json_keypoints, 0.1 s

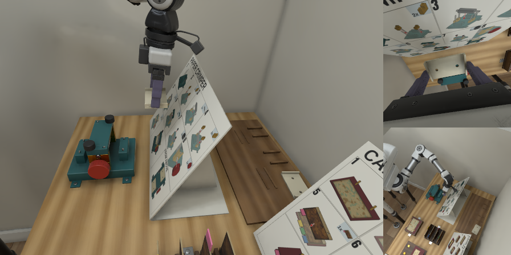R 629 109 224, -11 3 -99, -24 -97 0, 89. Base. Camera 490 -391 480, 37 74 -57, 91 -40 7
{"arm": {"points": [642.6, 105.3, 343.4, 642.3, 161.8, 224.3, 615.7, 55.9, 224.2]}, "base": [0.0, 0.0, 0.000]}

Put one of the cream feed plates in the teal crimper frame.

{"arm": {"points": [595.0, 118.4, 294.1, 592.3, 168.7, 174.6, 569.5, 73.2, 175.3]}, "base": [0.1, 0.2, 0.000]}
